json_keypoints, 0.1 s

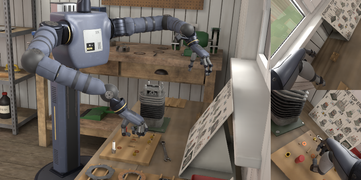R 580 -197 14, 0 0 -100, 76 65 0, 16, tips 17 25 106, 17 68 108, 7 43 74, -10 40 66, -22 39 60. L 555 331 208, -1 0 -100, -100 4 1, 94, tips 15 8 124, 24 -101 125, 6 -101 125, -10 -41 66, -21 -39 60. Base. Camera 1395 -1182 608, -61 74 -29, 76 65 4
{"right": {"points": [579.2, -197.3, 133.8, 566.1, -208.7, 13.7, 593.1, -185.6, 13.9], "thumb": [17.1, 25.3, 106.3], "index": [17.3, 68.2, 107.6], "middle": [6.5, 43.4, 73.7], "ring": [-10.0, 40.3, 66.1], "little": [-21.5, 39.4, 59.6]}, "left": {"points": [555.7, 331.7, 327.6, 498.0, 333.6, 208.0, 611.7, 329.1, 207.2], "thumb": [15.2, 7.6, 124.4], "index": [24.2, -101.1, 125.3], "middle": [6.4, -101.5, 125.3], "ring": [-10.2, -40.7, 66.4], "little": [-21.3, -39.4, 59.6]}, "base": [0.0, 0.0, 0.000]}

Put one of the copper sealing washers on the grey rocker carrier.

{"right": {"points": [579.2, -198.2, 122.6, 566.0, -209.7, 2.6, 593.2, -186.5, 2.7], "thumb": [17.1, 24.8, 106.4], "index": [16.7, 68.2, 107.2], "middle": [6.6, 43.4, 73.8], "ring": [-10.1, 40.5, 66.2], "little": [-21.2, 39.5, 59.8]}, "left": {"points": [555.9, 331.5, 327.6, 498.1, 333.4, 208.0, 612.0, 328.8, 207.2], "thumb": [15.3, 7.1, 124.4], "index": [24.1, -100.8, 125.2], "middle": [6.4, -100.8, 125.3], "little": [-20.8, -39.1, 59.3]}}
